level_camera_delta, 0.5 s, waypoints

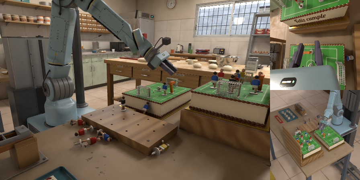R 145 113 691, 73 60 -32, -50 16 -85, 32. Base. Camera 286, 0 27 96, 100 -1 0

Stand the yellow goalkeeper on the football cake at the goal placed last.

R523497385505474497493 B500500500
